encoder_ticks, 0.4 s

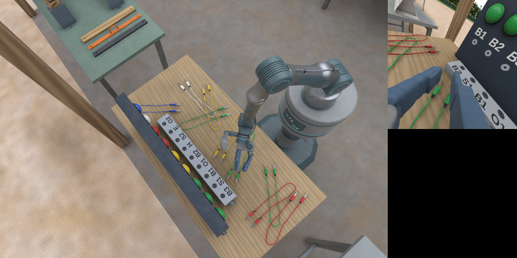R joints 18 50 125 121 63 -8, 593 18 110, 70 58 -42, 69 -70 18, 24. Torso joints 232. Base. Camera 836 157 1382, -15 -33 -93, -78 61 -9
2251,2623,3473,3425,2768,1962,24,232,0,0,2048

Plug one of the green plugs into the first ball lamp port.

2212,2693,3494,3607,2862,1989,24,232,0,0,2048
